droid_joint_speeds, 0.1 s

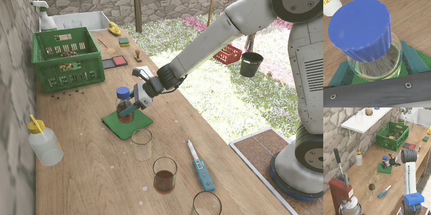R joints 54 23 118 107 31 47, 710 -492 965, 78 -24 -58, -29 -96 0, 69. Camera 841 134 1486, -33 -69 -64, -91 42 2

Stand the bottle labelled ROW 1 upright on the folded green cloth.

[0.00, 0.00, 0.00, 0.00, 0.00, 0.00, 0.20]
